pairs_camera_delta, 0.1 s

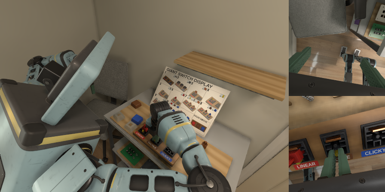R 58 225 699, -4 80 60, 74 43 -52, 8. L -386 -52 929, -5 80 60, 74 43 -52, 110. Base. Camera 658, 5 -80 -60

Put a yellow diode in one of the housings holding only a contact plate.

R: position x=+0 y=+0 z=+0 grip=+15 | base forward=+0 left=+0 turn_left=+0.0
